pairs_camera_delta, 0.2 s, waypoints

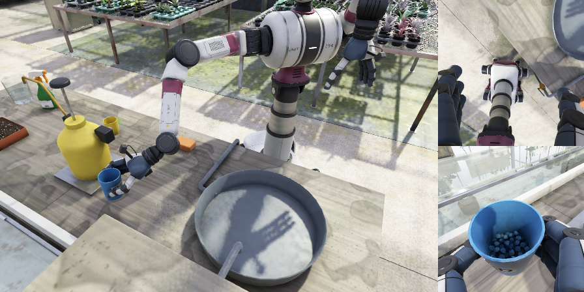R -359 129 899, -81 58 -5, -44 -56 70, 54, tips 0 -40 145, 23 30 146, 0 32 147, -23 33 147. L 433 -215 918, 0 78 63, -96 18 -22, 126, tips 0 76 145, 23 -74 147, 0 -74 147, -23 -74 147. Camera 811, 0 -78 -63

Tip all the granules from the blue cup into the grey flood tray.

R: position x=+35 y=+3 z=-4 rotation rx=+0.0 ry=+0.0 rz=-0.1 grip=-15 thumb thumb_x=+0 thumb_y=+10 thumb_z=-1 index index_x=+0 index_y=-4 index_z=-1 middle middle_x=+0 middle_y=-7 middle_z=-1 ring ring_x=+0 ring_y=-8 ring_z=-1 | L: position x=+0 y=+0 z=+0
